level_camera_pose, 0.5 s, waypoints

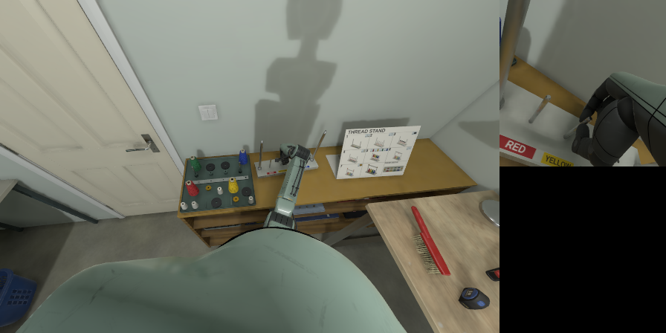R 199 788 631, -1 100 9, -7 -9 99, 0, tips 22 42 128, 25 64 130, 8 54 76, -13 51 67. Base. Head 24 54. Camera 865, 0 81 59, 100 0 0
R550697408499600509493491599000t500500500i500500500m500500500r500500500 B500500500 E500500

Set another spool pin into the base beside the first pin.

R550697408500600509493491599000t500499500i500501500
